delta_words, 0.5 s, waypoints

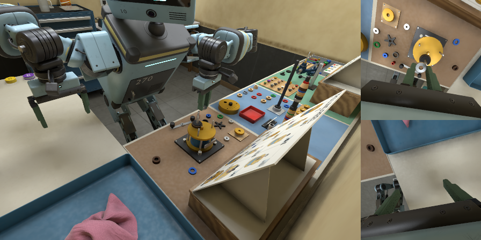R -320 367 474, 0 100 0, -75 0 -66, 110. L 112 398 621, 0 100 0, -64 0 -77, 27. Base. Camera 577, 4 61 79, 100 -6 0

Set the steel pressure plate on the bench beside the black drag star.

R right 0 L right 60 down 51 away 31 ccw 54 close 10 B500500500
